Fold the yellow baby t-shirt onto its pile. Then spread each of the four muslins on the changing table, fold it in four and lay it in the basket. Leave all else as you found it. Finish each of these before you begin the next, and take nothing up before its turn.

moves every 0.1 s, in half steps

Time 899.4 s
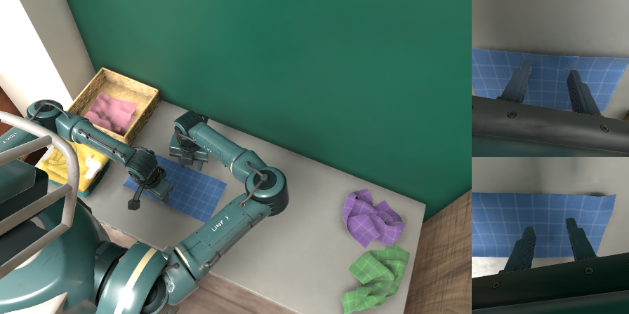C561 R481765390497600496598502480043e529689336 L459772367504600506416501554049e390719397

R471508534498528496500 L524516496500472500500
R474508531498528496500 L523514497500472500500
R484506518499518498500 L514508496500484500500
L504504500500494500500
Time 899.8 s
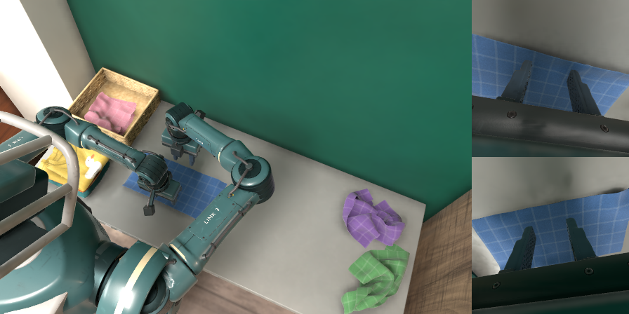C561 R476767395498600495592500462043e522690342 L463775366503600506408500538049e394722394

L500500500
hold
R501500502
hold
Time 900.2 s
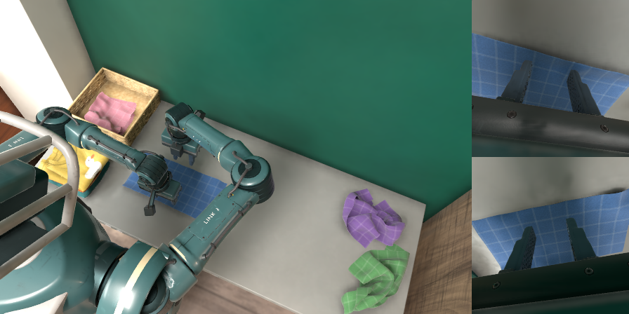C561 R476767396498600495592500462043e522690342 L463775366503600506407500537049e394722394

L500508500
L498520501498500501500
L496528502494500502500
L496532502
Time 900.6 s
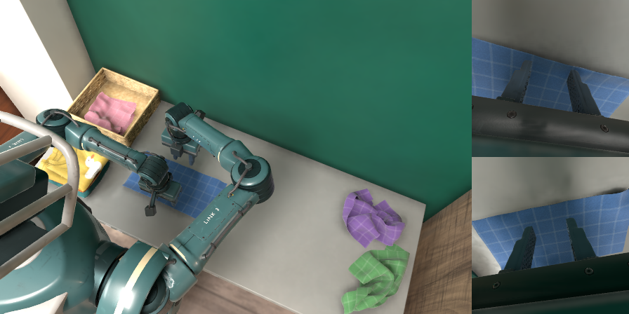C561 R476767396498600495593500462043e522690342 L462779366502600504407500537049e393723394

L498532501496500502500
L498530501496500502500
L498524501496500502500
L498512501498500501497
